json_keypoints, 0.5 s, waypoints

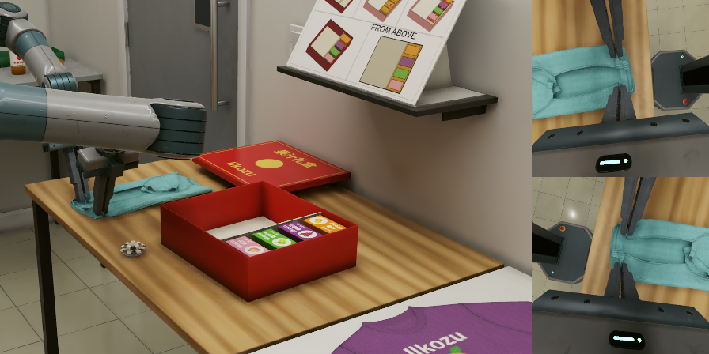R 464 -34 20, -3 36 -93, 100 8 0, 5. L 460 61 19, 2 -36 -93, -100 -7 1, 4. Base. Camera -193 -1679 714, 53 78 -33, 83 -55 2
{"right": {"points": [467.6, -77.1, 131.7, 451.7, -35.0, 19.7, 476.6, -33.1, 19.7]}, "left": {"points": [457.7, 104.2, 131.2, 448.0, 60.4, 19.2, 472.4, 62.2, 19.0]}, "base": [0.0, 0.0, 0.000]}

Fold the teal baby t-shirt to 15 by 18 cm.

{"right": {"points": [469.8, -77.4, 129.8, 454.1, -35.2, 17.9, 478.5, -33.4, 17.8]}, "left": {"points": [458.5, 104.0, 128.4, 451.1, 60.5, 16.3, 472.5, 62.1, 16.3]}, "base": [0.1, 0.0, 0.000]}
